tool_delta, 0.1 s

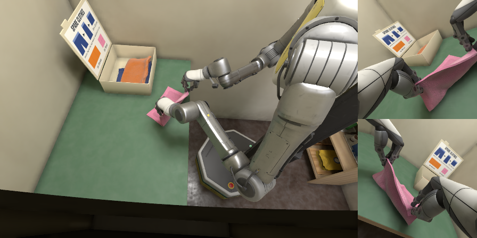R 70 763 634, -21 98 4, -97 -21 15, 1, tips 16 36 134, 25 51 135, 2 54 137, -11 50 131. L -46 758 482, -15 98 15, 69 22 -69, 0, tips 17 -43 135, 26 -54 136, 7 -54 136, -11 -52 131. Base. Camera 1654, 3 87 50, 100 -3 0

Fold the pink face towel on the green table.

R500500500501500500499t504532486i495483491m504488493r500502501 L500500500t504466483i494520490m498513493r500500500 B500500500
